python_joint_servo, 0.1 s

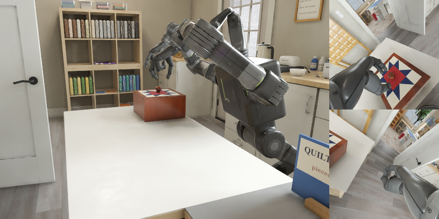R joints 130 86 -65 118 95 -101 31, 400 -396 193, 0 0 -100, 100 1 0, 0, tips 33 78 94, 29 110 121, 6 40 64, -10 37 59, -22 38 55. L joints 138 11 -80 106 88 -93 91, 427 -73 179, -2 -6 -100, -99 12 1, 36, tips 15 -21 124, 24 -73 125, 6 -72 125, -10 -42 59, -22 -41 52. Torso joints 119. Base. Camera 633 1053 328, -18 -95 -25, -98 19 0
right.servo_j([2.266, 1.499, -1.136, 2.053, 1.654, -1.764, 0.547])
right.gripper.move(0.000)
right.move_thumb(0.033, 0.078, 0.094)
right.move_index(0.029, 0.110, 0.121)
right.move_middle(0.006, 0.040, 0.064)
right.move_ring(-0.010, 0.037, 0.059)
right.move_little(-0.022, 0.038, 0.055)
left.servo_j([2.402, 0.195, -1.398, 1.853, 1.539, -1.622, 1.589])
left.gripper.move(0.036)
left.move_thumb(0.015, -0.021, 0.124)
left.move_index(0.024, -0.073, 0.125)
left.move_middle(0.006, -0.072, 0.125)
left.move_ring(-0.010, -0.042, 0.059)
left.move_little(-0.022, -0.041, 0.052)
torso.move(0.119)
base.move(0.000, 0.000, 0.000)

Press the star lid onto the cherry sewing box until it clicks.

right.servo_j([2.266, 1.498, -1.135, 2.052, 1.654, -1.765, 0.548])
right.move_thumb(0.033, 0.078, 0.095)
right.move_index(0.029, 0.110, 0.122)
left.servo_j([2.487, 0.239, -1.327, 1.888, 1.653, -1.682, 1.597])
left.gripper.move(0.060)
left.move_thumb(0.015, -0.009, 0.124)
left.move_index(0.024, -0.085, 0.125)
left.move_middle(0.007, -0.084, 0.125)
left.move_ring(-0.010, -0.041, 0.065)
left.move_little(-0.021, -0.040, 0.057)
